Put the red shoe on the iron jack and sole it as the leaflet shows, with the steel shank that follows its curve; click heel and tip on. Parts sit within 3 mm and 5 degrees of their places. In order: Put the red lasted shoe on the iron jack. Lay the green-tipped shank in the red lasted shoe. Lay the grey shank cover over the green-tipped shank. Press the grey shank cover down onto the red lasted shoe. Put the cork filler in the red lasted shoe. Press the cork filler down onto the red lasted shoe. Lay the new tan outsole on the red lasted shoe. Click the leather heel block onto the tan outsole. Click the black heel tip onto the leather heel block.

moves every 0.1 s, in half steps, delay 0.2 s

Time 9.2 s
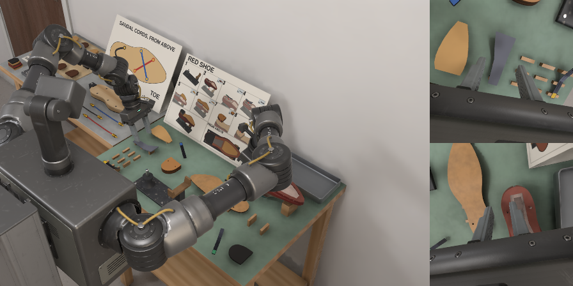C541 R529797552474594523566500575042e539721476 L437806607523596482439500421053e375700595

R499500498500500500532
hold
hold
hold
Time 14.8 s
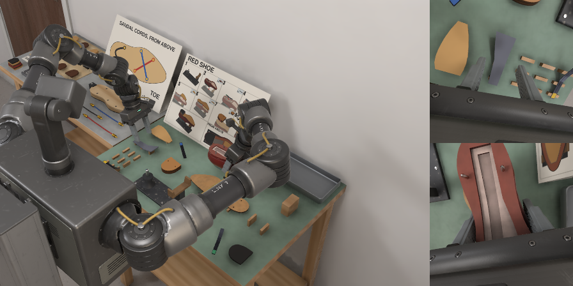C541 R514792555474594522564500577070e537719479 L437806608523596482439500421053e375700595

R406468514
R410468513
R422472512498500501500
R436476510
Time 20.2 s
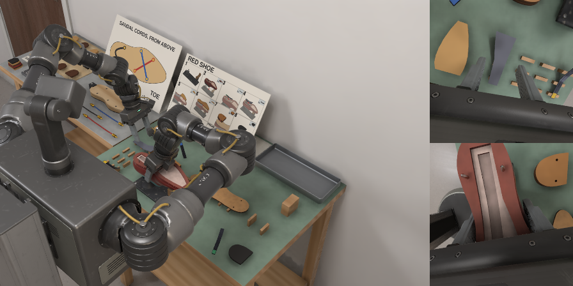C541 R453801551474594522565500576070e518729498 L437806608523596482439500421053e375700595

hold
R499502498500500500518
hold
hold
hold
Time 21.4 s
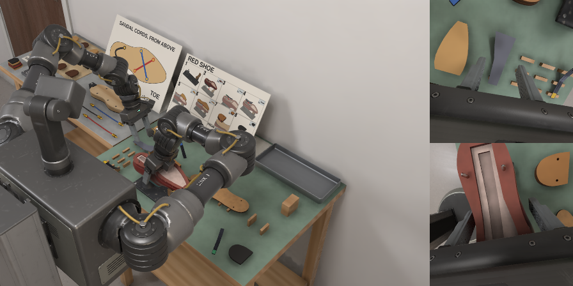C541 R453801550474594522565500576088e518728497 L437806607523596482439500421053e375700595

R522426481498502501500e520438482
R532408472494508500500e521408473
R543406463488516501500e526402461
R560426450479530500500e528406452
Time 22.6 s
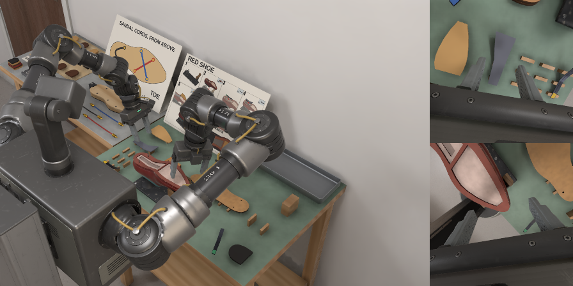C541 R486780524483599497596517521088e533696476 L437806608523596482439500421053e375700595

R578556438473548485500e511508488
R565574450477538486500
R549582461484530488500
R535580471488522489500
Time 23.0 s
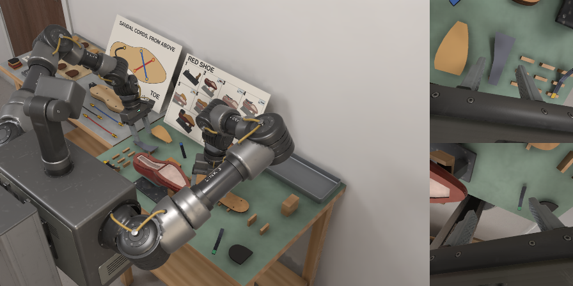C541 R502789511488598482598509484088e536697472 L437806607523596482439500421053e375700595

R527564478491516492500
R516542485495510495500
R512526490497506497500
R505512495
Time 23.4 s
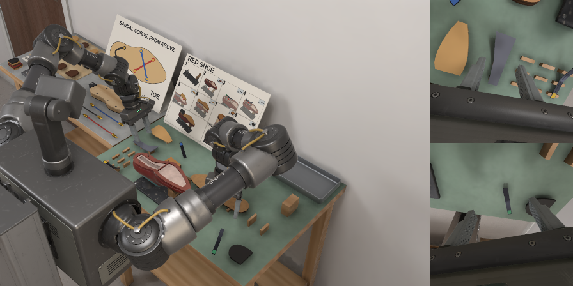C541 R509804506491597476595501470088e538707474 L437806608523596482439500421053e375700595

R501504498
R500500500500500500500
hold
hold
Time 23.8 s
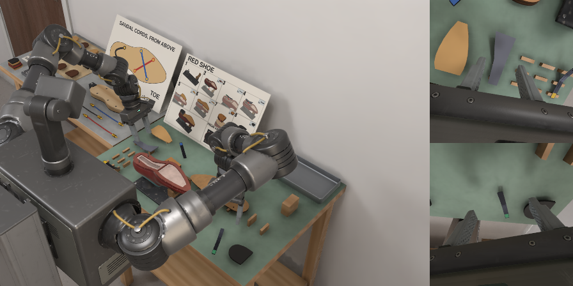C541 R510806505492597475595500468088e539708474 L437806608523596482439500421053e375700595

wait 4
R501500502
hold
hold
hold
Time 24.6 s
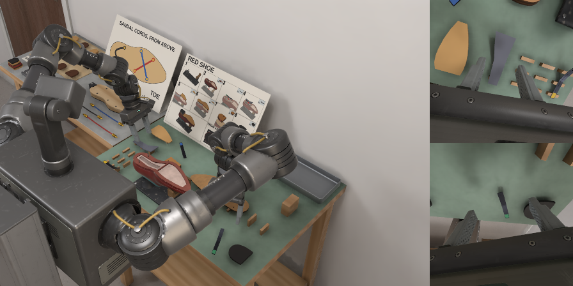C541 R510806505492596475595500468088e539708474 L437806608523596482439500421053e375700595

R499508496500500500460
R498518494500502500460
R497532490500502500460
R497540488500500500460
R496546487500500500474
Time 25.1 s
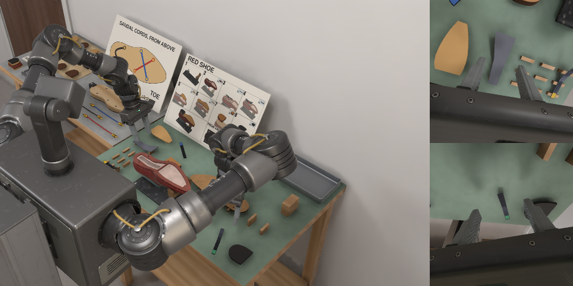C541 R510809504491596475594500467059e539711474 L437806607523596482439500421053e375700595

R497542488
R497532490
R498520494
hold
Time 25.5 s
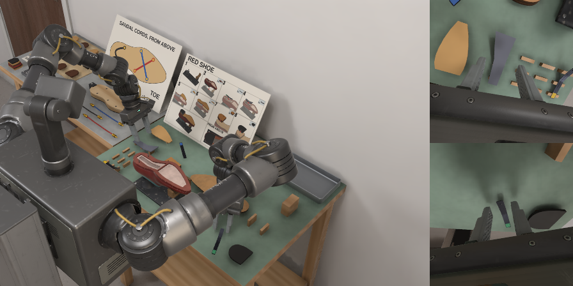C541 R509817502491596475594500467033e540716474 L437806608523596482439500421053e375700595

hold
hold
R498500501500500500467
hold
R499500498
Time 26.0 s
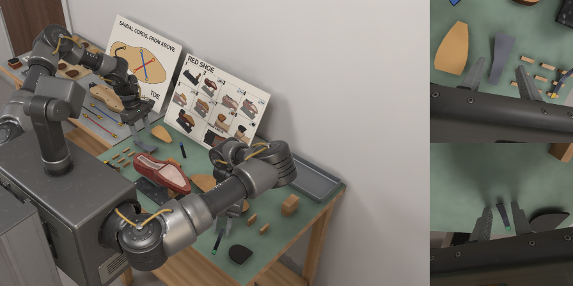C541 R509819502491596475594500467033e540718474 L437806608523596482439500421053e375700595

hold
hold
hold
R500498500
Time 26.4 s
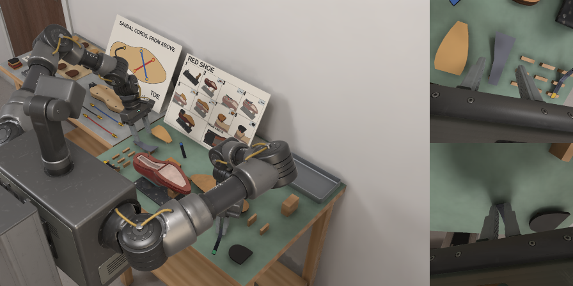C541 R509819501491596475594500467011e540718474 L437806607523596482439500421053e375700595

R500488500
R500476500
R500460500e498466494
R498450501500502500500e498460492
R490440507500510500500e496456493
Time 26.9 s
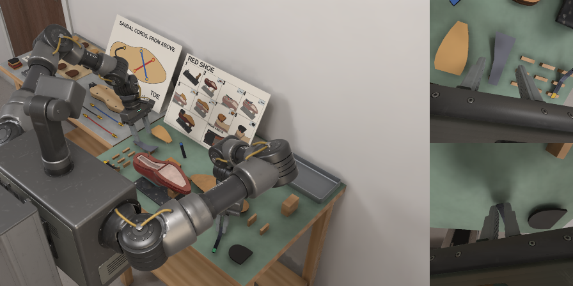C541 R509815501491597475594500467011e540714473 L437806608523596482439500421053e375700595

R480434516500520500500
R463424529502536499500
R451414539502548499500
R442410546501556498500
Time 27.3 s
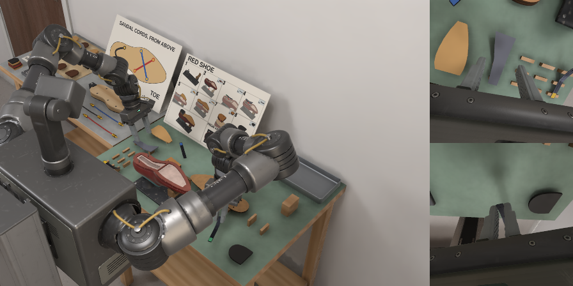C541 R505802505489597477589500455011e539706472 L437806607523596482439500421053e375700595

R441412548501558498500
R438416551502562499500
R438426551502564499500
R436442554502566499500e474478520
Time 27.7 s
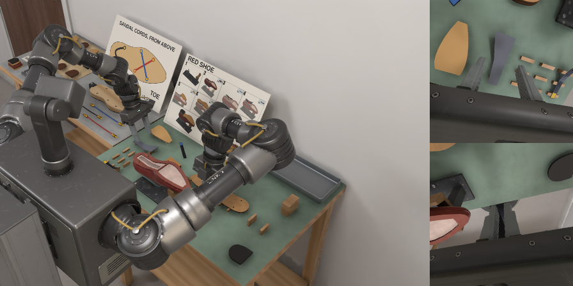C541 R494784514483597485565499424011e536698473 L437806608523596482439500421053e375700595

R434460554501568498500e472486527
R436476554501568498500
R436484554501568498500
R438492553501566498500
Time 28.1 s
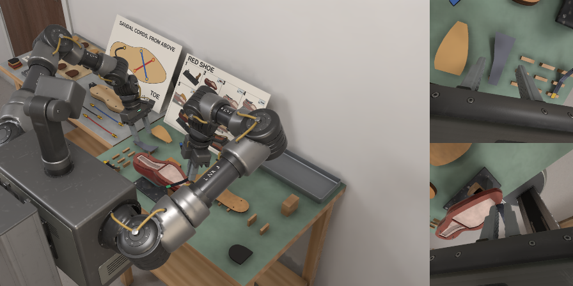C541 R481775525480598495524500403011e530695479 L437806607523596482439500421053e375700595

R436496554499566498500e457504546
R436502554499568498500e446488544
R438504553499566496500e442486544
R443512549499562496500e444500545
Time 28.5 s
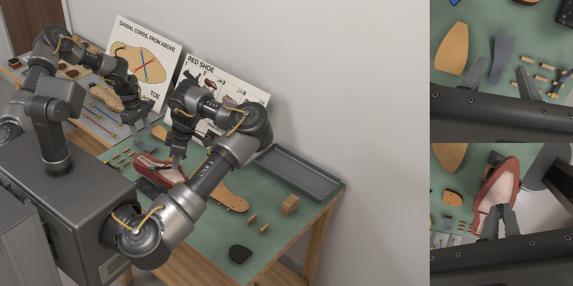C541 R468774535481598503478499402011e522695487 L437806607523596482439500421053e375700595

R447520546499558498500
R457526539501550498500
R465528531501540498500
R476524519500528500500
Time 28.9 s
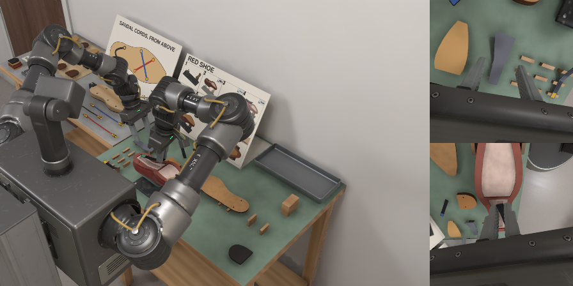C541 R458778545486599509442499418011e511697496 L437806608523596482439500421053e375700595

R484516511500516500500
R495508504500508500500
hold
hold
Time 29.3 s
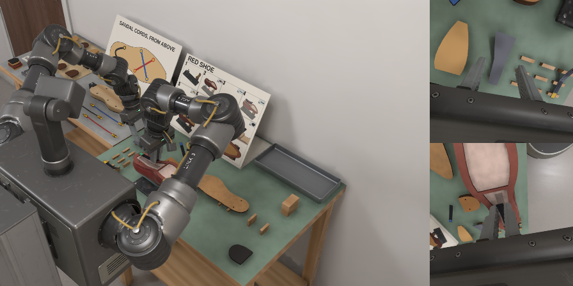C541 R454781548488599511431500427011e507700500 L437806608523596482439500421053e375700595

R500498500
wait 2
R500500500
R502506499
R502514499
R504520499
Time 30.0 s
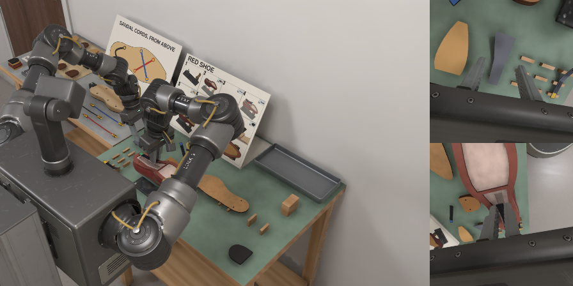C541 R454781548488599511431500427011e507700500 L437806608523596482439500421053e375700595

R504520499
R502518499
R499514498
R496510501
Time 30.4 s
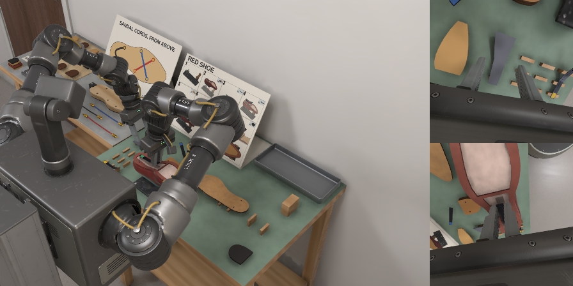C541 R455785548488599511431500427011e508703500 L437806608523596482439500421053e375700595

hold
R497502503
hold
hold
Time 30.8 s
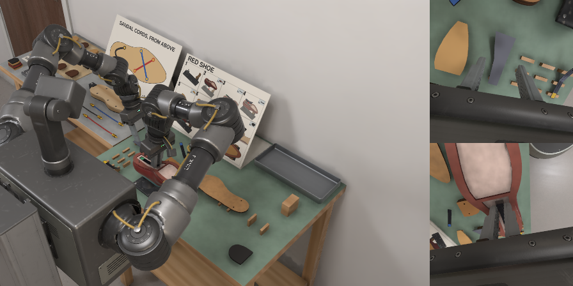C541 R455787548488599511431500427011e508704501 L437806608523596482439500421053e375700595

hold
R500500500500502500515
R500500500500502500510
hold
hold
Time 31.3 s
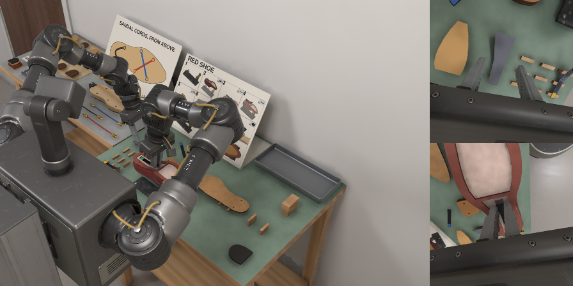C541 R454787548488599511431500428018e507704501 L437806608523596482439500421053e375700595

hold
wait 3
R503488497502500499540 L501508498
R506474492502500499540 L505514496
R519460480500500500540 L505518495e513506501
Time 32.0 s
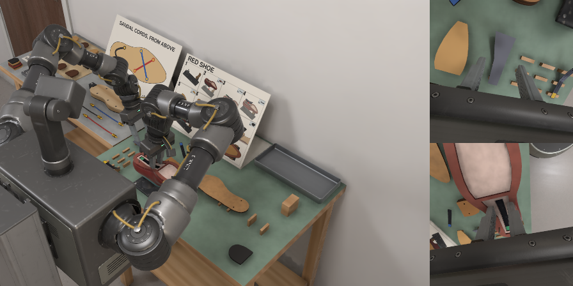C541 R454786548488599511431500428021e508704501 L437806607523596482439500421053e375701595

R529454471500500500540 L503512497e510502499
R526466476501500502540 Le504500499
hold
hold
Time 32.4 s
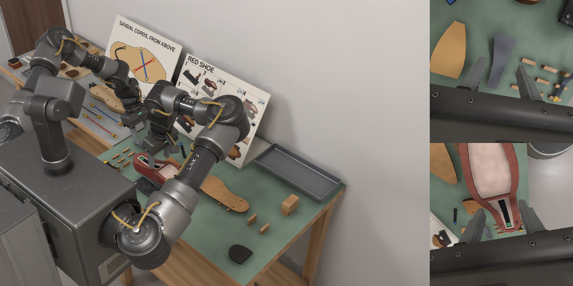C541 R459779544488598512431500428071e513699496 L438809607523596482439500421053e377702595

hold
hold
hold
hold
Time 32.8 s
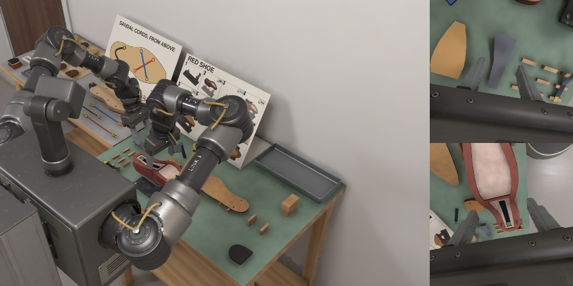C541 R459778544487598512431500428082e513699495 L438809607523596482439500421053e377701595

hold
R508498491 L496488501
R518496482 L493472504
R537496462502498501500 L488444510
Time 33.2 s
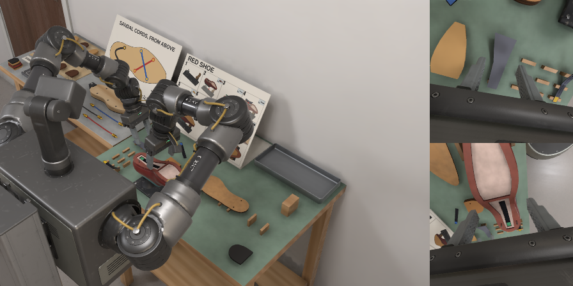C541 R459778543487598512431500428082e513699495 L437808607523596482439500421053e376701595

R555496445e564496448 L482420511
R571502430503498503500e580500429 L477404515
R579508421503498503500 L476400517
R581520419501498504500 L478412517
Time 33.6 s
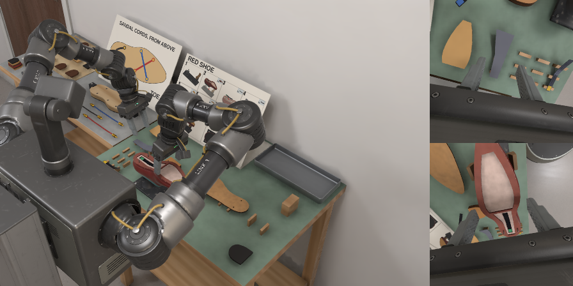C541 R469778534486598514431500427082e525698486 L434794609523596483439500421053e371692593

R581526421501498504500 L483428513
R580534423501498504500 L488452510
R580536423503498503500 L493470506
R578540424503498503500e560538396 L497486503
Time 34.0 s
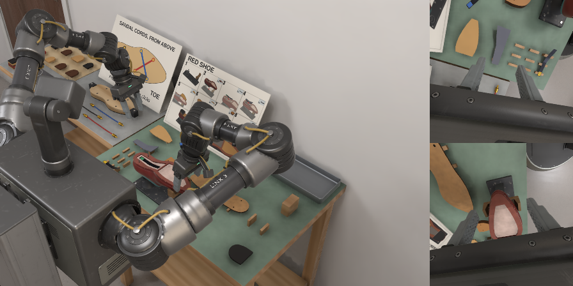C541 R485783518483597515433500426082e542704467 L430780612523596483439500421053e366683589

R578542424503498503500e554538389
R576544424503498503500e543538388
R576544424503498503500 L499500498
R576544424
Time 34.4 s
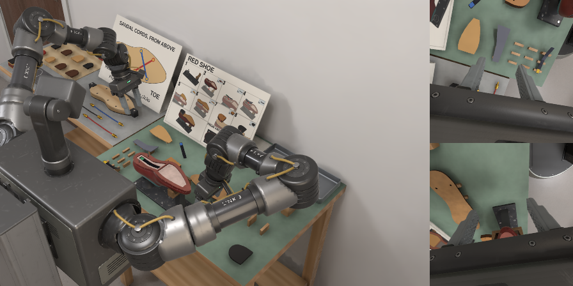C541 R501791503481597517434500425082e553712445 L430778613523596482439500421053e366682589

R578544424503498503500
R573542427
R568540433502498501500
R559534444
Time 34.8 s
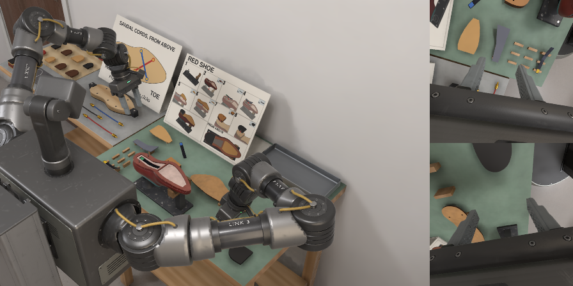C541 R515800488478596519435500424082e557720421 L430778612523596482439500421053e366682588

R546526456501500502500
R531516470501500502500
R520510482e499498473
R508506491
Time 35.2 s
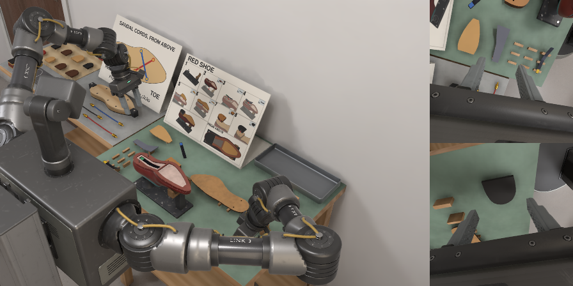C541 R525805478477595520435500424082e556725407 L430778612523596482439500421053e366682588

hold
R500500500
hold
hold
hold
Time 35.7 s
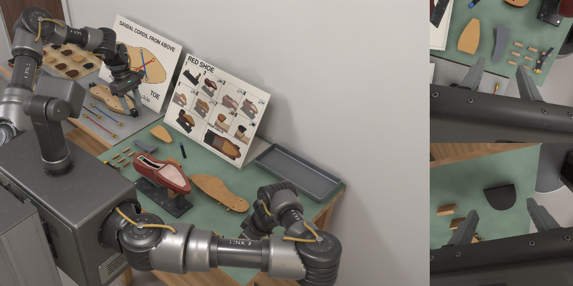C541 R526806477477595520435500424082e556724406 L430778612523596482439500421053e366682589

L497496503
L490492507501498498500
L480488510501496498500
L470482513501494498500
L461476517501492498500
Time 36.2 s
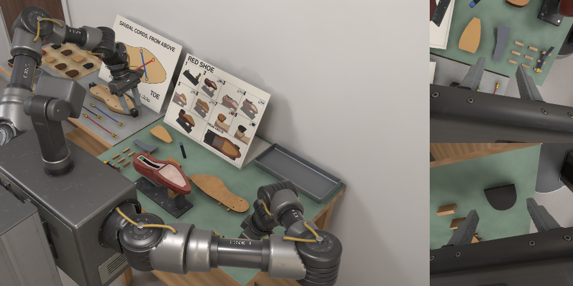C541 R526806477477595520435500424082e556724406 L428776614524596483440501420053e363682588

L454472519501490496500
L445470518501490496500
L438468518500488494500
L434468515500486494500
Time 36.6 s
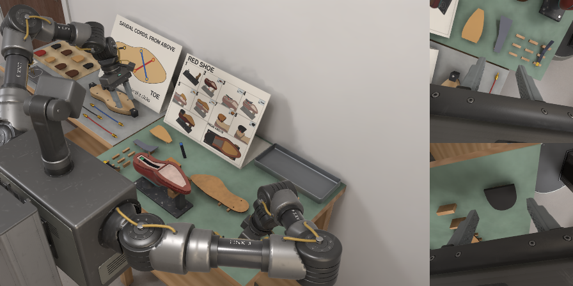C541 R526806477477595520435500424082e556724406 L419771617528595486445503416053e353680587

L429468512500486492500e423492476
L425470507499486490500e415496472
L426474502498486486500e411506471
L426480496496486485500
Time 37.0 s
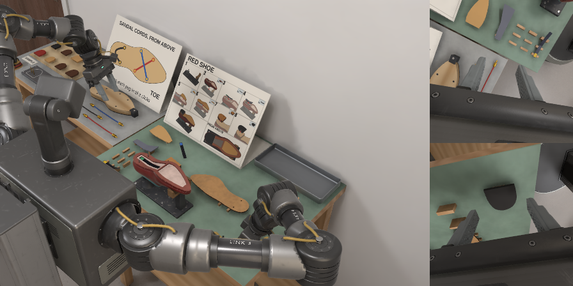C541 R526806477477595520435500424082e556724406 L406765620535593489454506412053e338679582

L430488489493488483500
L436494479491490482500
L446500472490492480500
L459506464490494478500
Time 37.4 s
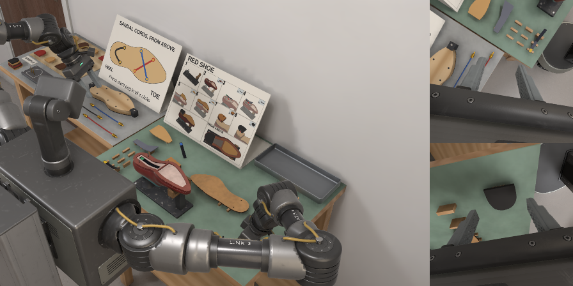C541 R526806477477595520435500424082e556724406 L392762618546588489463508408053e318684576

L474514460487498477500e424570476
L486520458487500475500e432582480
L493524467487498475500e446586484
L495532481488494479500
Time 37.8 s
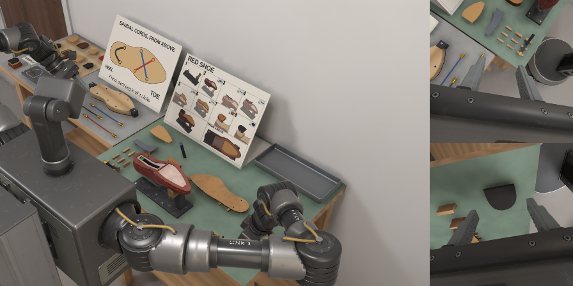C541 R526806477477595520435500424082e556724406 L386764610560578483466506406053e302698571

L495542495487490483500
L498550507488486487500e481584499
L505556511487486491500e490586507
L517558510488490493500e507586517
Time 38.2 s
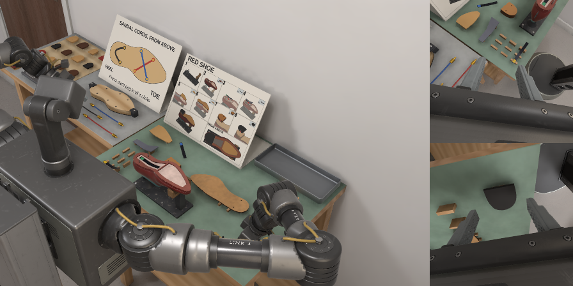C541 R526806477477595520435500424082e556724406 L385771608570569481471503404053e296711570

L530558504488494493500e519582522
L546554499488498495500e527572528
L553552497489502499500e540564530
L569544495491506498500e552554543
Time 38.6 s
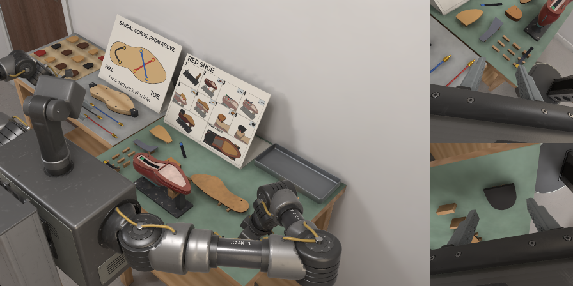C541 R526806477477595520435500424082e556724406 L390783610575563479477495403053e297731573

L576544491492510502500e563550545
L574534491495510504500e562534543
L576526489500512506500e566524542
L576518489502514508500e570508542
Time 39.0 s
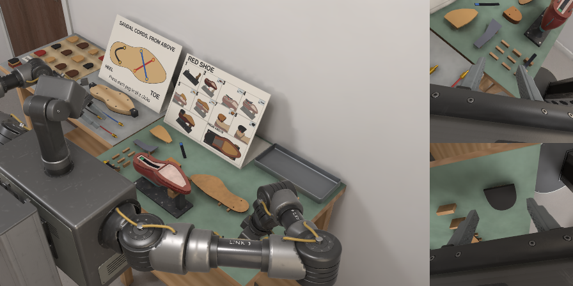C541 R526806478477595520435500424082e556724406 L404792608573562471472489405053e309741582

L574512489503516510500e577500545
L569506493505516511500e576490541
L563502495510516514500e576480539
L556496499513516515500e574470533
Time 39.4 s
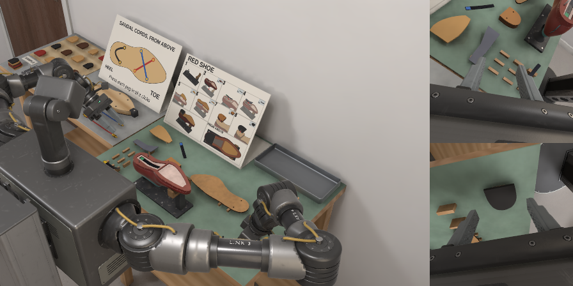C541 R526806477477595520435500424082e556724406 L416794607567566466464489407053e320742588

L548492501513514517500e570460528
L542488503515514516500e568458526
L535488505516514518500e566452521
L528486504518514518500e561454516
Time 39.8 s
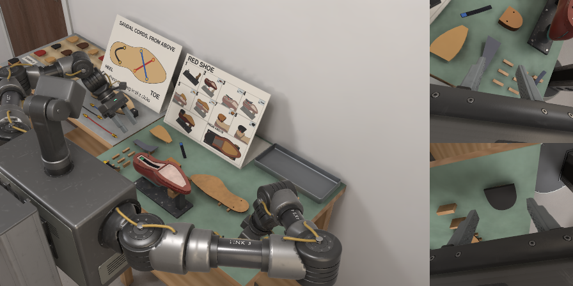C541 R526806477477595520435500424082e556724406 L428793606555576466455493411053e338735596

L520486505518514518500e554448514
L512486505518514518500e548448509
L506484507516512518500e545448506
L503482510516510518500e542450503
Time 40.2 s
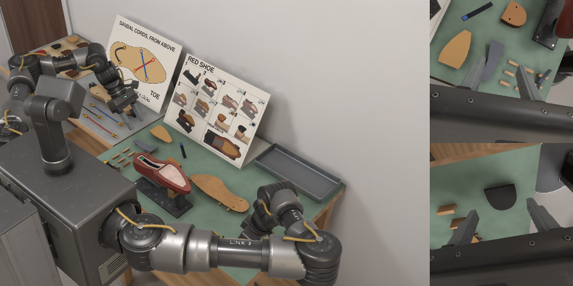C541 R526806477477595520435500424082e556724406 L433791607542586470447497415053e349725599

L499484511515510516500e535454500
L497484511513508515500e531464499
L497484511512506511500e529468498
L497486511509504510500e524470497
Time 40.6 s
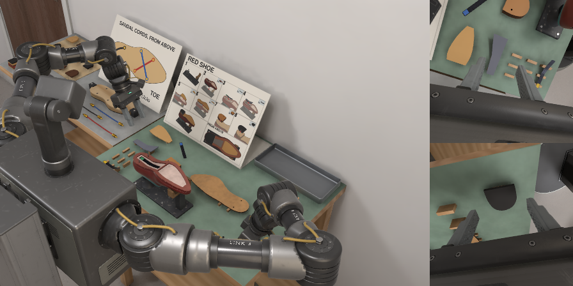C541 R526806477477595520435500424082e556724406 L433787609530593477441499419053e356716599

L496488509509504508500e518476497
L497492505506502507500e510482497
L499494502
L499496502
